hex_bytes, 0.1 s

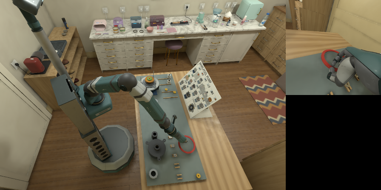R 270 992 390, 26 94 23, 66 0 -75, 0, tips 18 34 107, 20 54 109, 6 44 63. Base. Camera 1921, 0 78 63, 100 0 0

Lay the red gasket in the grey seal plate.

89B74E7CA81A8047B3FFF800800800800800800800800800800800800
